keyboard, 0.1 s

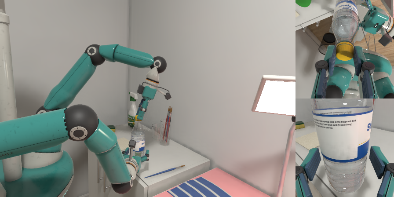R -31 402 803, 17 0 98, 98 0 -17, 82. L -26 225 799, -31 95 -6, 17 0 -99, 30. Camera 488, 1 18 98, 100 -4 0

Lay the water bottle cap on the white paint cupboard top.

R> w1 x27 L> x30
